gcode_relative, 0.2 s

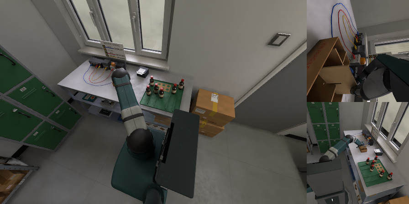R 557 -619 849, -2 -63 -78, 94 -27 20, 0, tips 13 43 124, 17 56 124, 7 46 62. Base. Head -72 54. Camera -37 104 1606, 18 -55 -81, -95 -32 0

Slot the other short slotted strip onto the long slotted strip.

G91 G1 X0.2 Y-0.5 Z-7.9
